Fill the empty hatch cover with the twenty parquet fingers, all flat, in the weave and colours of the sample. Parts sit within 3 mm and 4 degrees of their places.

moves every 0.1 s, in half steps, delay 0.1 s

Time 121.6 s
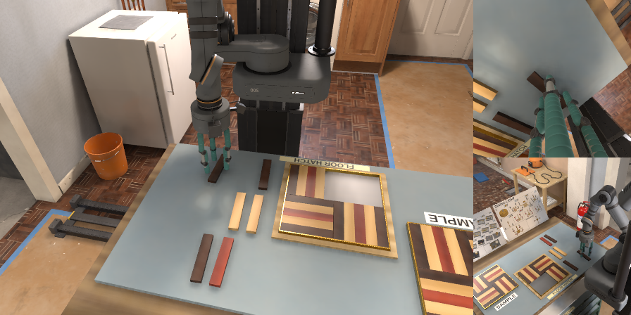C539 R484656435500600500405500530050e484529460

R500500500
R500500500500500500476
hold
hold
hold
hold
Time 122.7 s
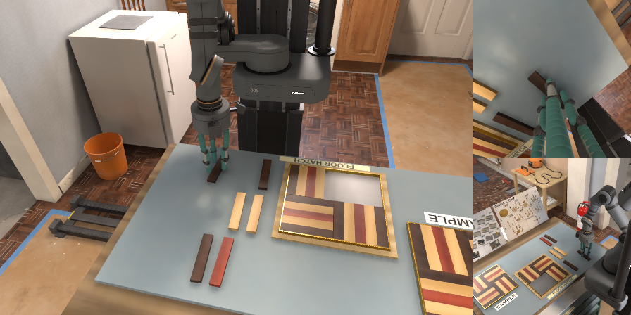C539 R484657435500600500405500530035e484529459

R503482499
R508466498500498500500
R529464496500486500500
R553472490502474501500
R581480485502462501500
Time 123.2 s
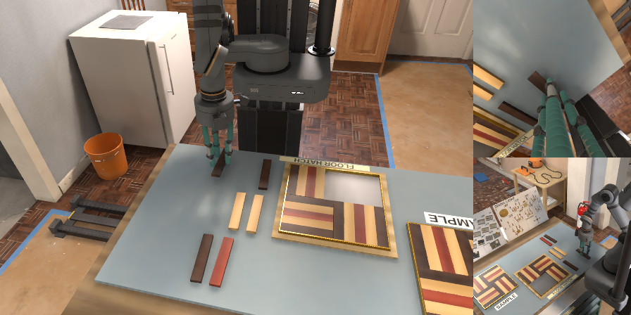C539 R488650435500600500403500523035e486525463

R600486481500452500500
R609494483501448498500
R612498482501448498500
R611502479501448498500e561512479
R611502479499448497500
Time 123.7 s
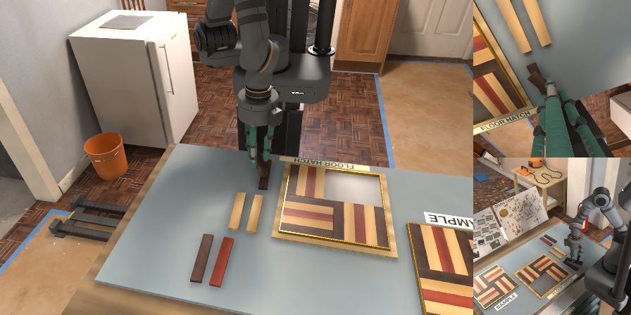C539 R517648430499600500403499477037e501524459

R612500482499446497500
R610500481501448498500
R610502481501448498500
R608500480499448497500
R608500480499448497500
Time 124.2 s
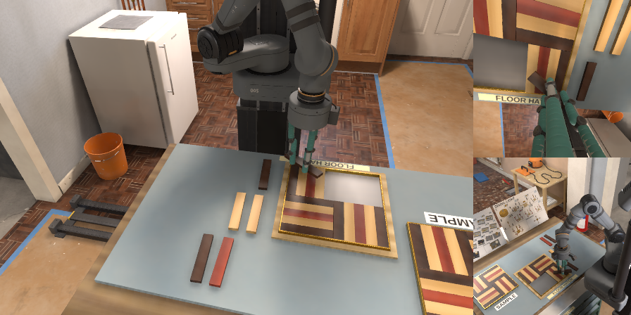C539 R548648425499600501427500432036e519528452

R610500481499448497500
R611504479498448499500
R606508480498450499500
R582512486500458500500
R552512492498470499500
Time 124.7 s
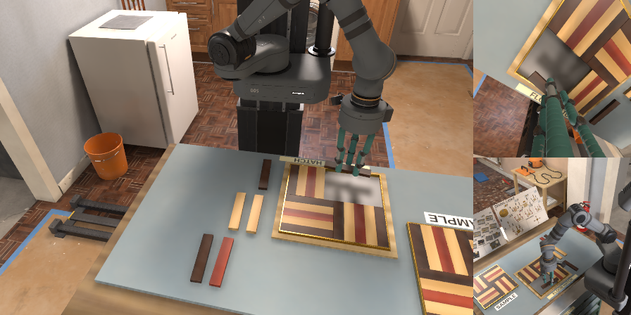C539 R577649421499600501467500405035e540534444

R522508496499484497500
hold
hold
hold
R500500500
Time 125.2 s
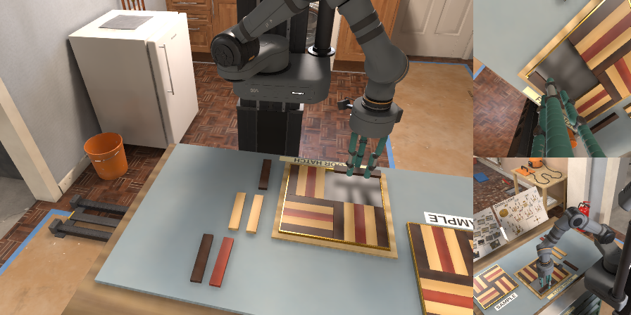C539 R582650420500600500478500403035e545536442

R498506499
R497516501
R497520501
R500516500
R503508502
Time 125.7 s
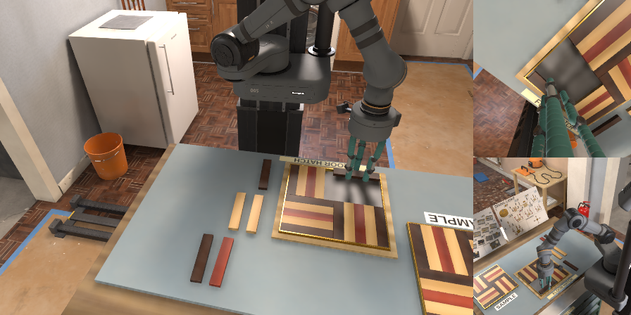C539 R581654420500600500477500403035e546538441

R511502505
R513500506
hold
R503500502
hold
hold
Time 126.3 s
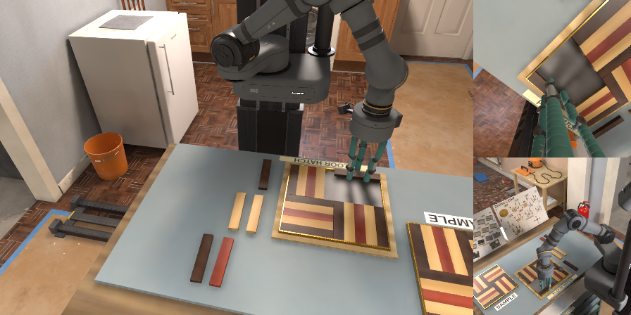C539 R583654421499600500477500403035e547539442

R502500501
R503502499500500500511
hold
R500500500
hold
R498498499
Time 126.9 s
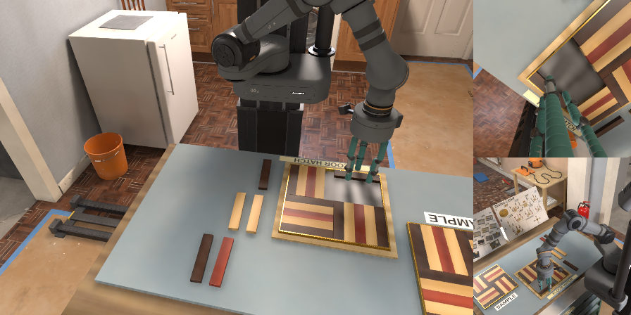C539 R583655421499600500478500403047e547539441

R498484499
R492472497500502500500e479486510
R471472492500514500500
R447478485500528500500
R420486474500540500500
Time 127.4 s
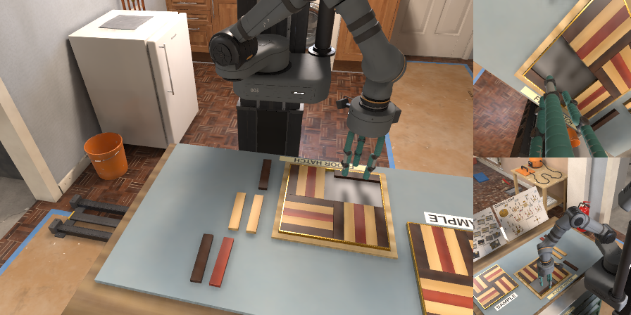C539 R578649419500600500470500405047e543536443

R401492468500550500500
R389494467500556500500
R389496467500556500500
R389500467500554500500
R393500465499554502500
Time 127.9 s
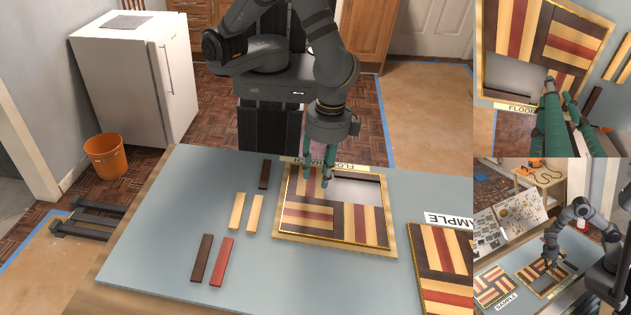C539 R550647410500600500429500430047e525532442

R392500467501556503500
R391500468501554503500
R390500466499554502500
R392500467499554502500e437508496
R392504467500554500500e436512495
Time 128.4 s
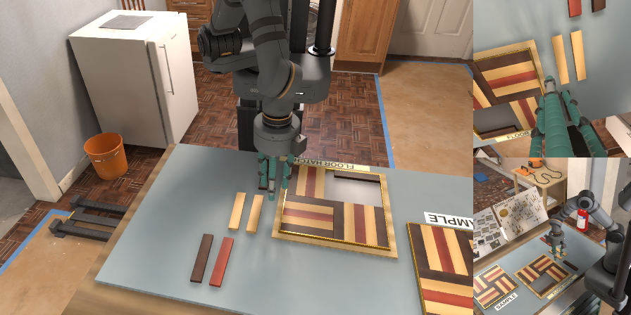C539 R520647400500600500403500476047e507531439

R396506467499554502500e443514488
R420508474499544502500e457516488
R448510484499532502500
R476506493499518502500
hold
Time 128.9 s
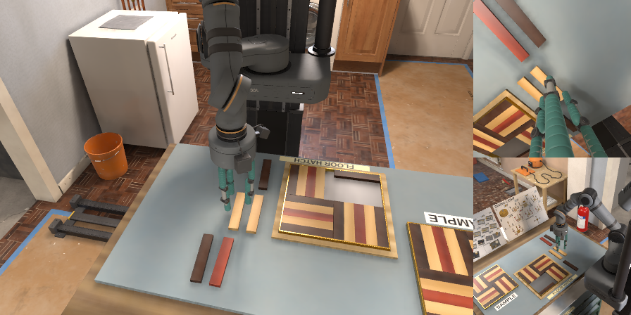C539 R499649394500600501401500517047e493535436

hold
hold
hold
R500518500
R500534500
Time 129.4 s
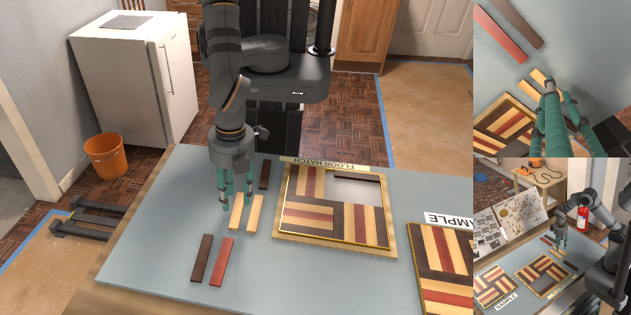C539 R498650393500600500401500517047e493535436

R498534499
R498524499
R500512500
R502504501
hold
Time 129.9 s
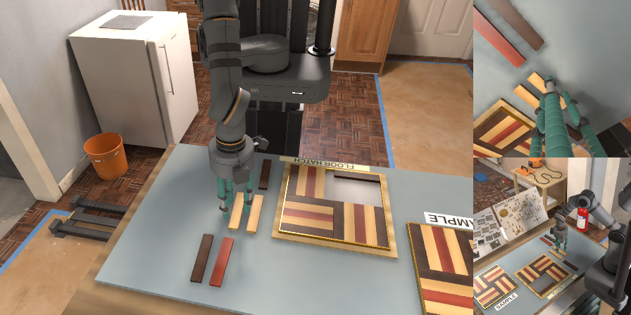C539 R498656393500600500401500517047e493539433

hold
hold
R500500500500500500479
hold
hold
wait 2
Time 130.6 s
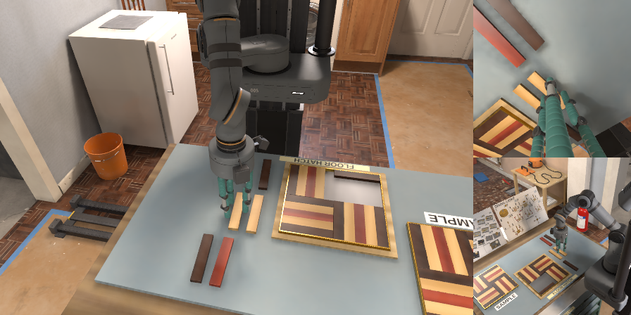C539 R498657394500600500401500517037e493539433

hold
hold
hold
hold
hold
R502482501
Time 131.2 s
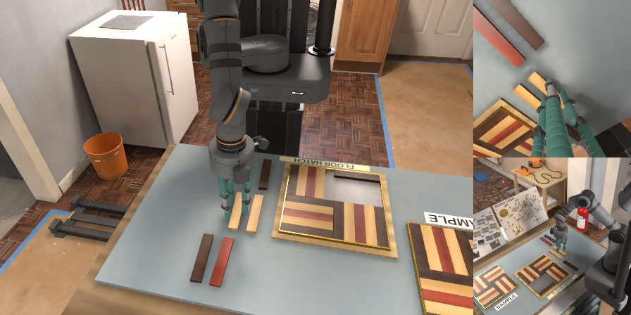C539 R498657394500600500401500517035e493539433

R511466502500498500500
R533466508500484500500
R557472515500468500500
R588480520500452500500
R614486525502442501500
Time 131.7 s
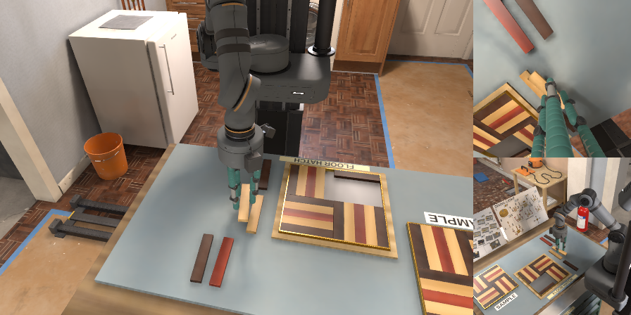C539 R505650395500600499400500505035e497534437

R624492527502438501500
R623498529503436499500
R622502531501436498500
R622502531501436498500
R623500529501438498500
